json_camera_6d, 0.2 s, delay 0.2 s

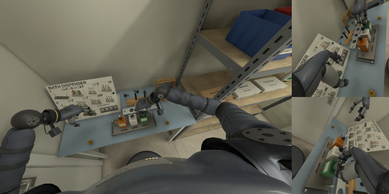R -19 105 652, 1 58 82, -100 5 -2, 24, tips 14 27 124, 24 66 125, 6 67 125, -10 40 61, -21 40 55. L -351 126 552, 0 57 82, -52 70 -49, 62, tips 15 -8 125, 24 -85 125, 6 -85 125, -10 -40 66, -21 -39 60. Base. Camera 739, 0 -57 -82
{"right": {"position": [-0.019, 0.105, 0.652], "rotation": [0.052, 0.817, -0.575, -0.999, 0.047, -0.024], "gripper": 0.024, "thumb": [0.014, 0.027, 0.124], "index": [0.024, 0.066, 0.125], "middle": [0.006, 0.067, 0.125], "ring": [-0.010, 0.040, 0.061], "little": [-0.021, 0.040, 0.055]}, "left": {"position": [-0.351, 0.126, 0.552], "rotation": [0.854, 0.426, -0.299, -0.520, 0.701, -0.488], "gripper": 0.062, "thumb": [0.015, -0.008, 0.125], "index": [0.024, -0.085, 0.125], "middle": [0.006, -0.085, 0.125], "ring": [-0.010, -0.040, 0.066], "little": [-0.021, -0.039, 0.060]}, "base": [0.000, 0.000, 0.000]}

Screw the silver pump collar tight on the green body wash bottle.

{"right": {"position": [-0.019, 0.105, 0.652], "rotation": [-0.709, 0.577, -0.405, -0.706, -0.580, 0.408], "gripper": 0.009, "thumb": [0.017, 0.043, 0.119], "index": [0.023, 0.057, 0.123], "middle": [0.006, 0.059, 0.122], "ring": [-0.010, 0.041, 0.057], "little": [-0.021, 0.040, 0.053]}, "left": {"position": [-0.351, 0.125, 0.551], "rotation": [0.854, 0.426, -0.298, -0.520, 0.701, -0.488], "gripper": 0.062, "thumb": [0.015, -0.009, 0.125], "index": [0.024, -0.086, 0.125], "middle": [0.006, -0.085, 0.125], "ring": [-0.010, -0.040, 0.066], "little": [-0.021, -0.039, 0.060]}, "base": [0.000, 0.000, 0.000]}
